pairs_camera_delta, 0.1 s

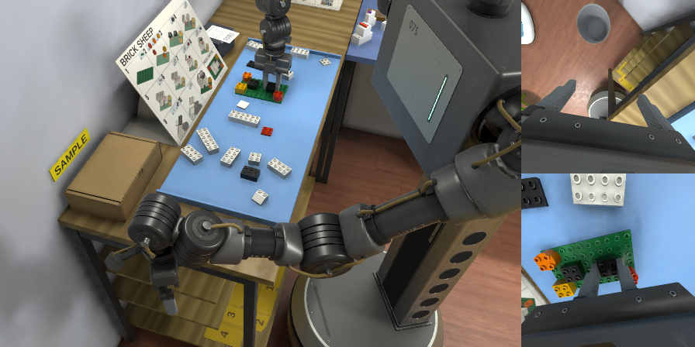R 36 -291 1454, -3 67 75, 95 25 -18, 30. L -183 219 890, -3 67 74, -18 -74 65, 110. Base. Camera 927, 3 -67 -75

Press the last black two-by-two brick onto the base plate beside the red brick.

R: position x=-2 y=+0 z=+1 rotation rx=+0.0 ry=+0.1 rz=-0.1 grip=-30 | L: position x=+0 y=+0 z=+0
